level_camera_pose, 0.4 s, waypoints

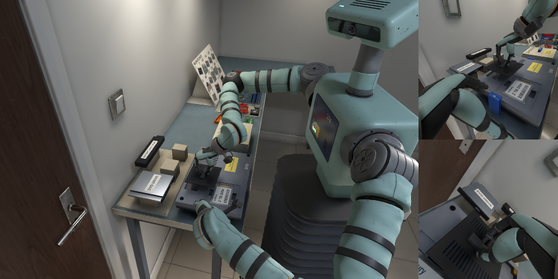R -10 656 753, -1 100 0, -97 0 24, 9, tips 13 27 105, 18 49 105, 4 49 106. L 30 641 553, 44 76 47, 73 0 -68, 81, tips 13 10 103, 18 -89 104, 3 -89 105. Base. Camera 777, 1 56 83, 100 -2 0
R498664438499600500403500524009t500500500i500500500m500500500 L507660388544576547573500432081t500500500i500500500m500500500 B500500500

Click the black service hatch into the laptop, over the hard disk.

R513667426500600500403500524000t501513496i500493498m500494498
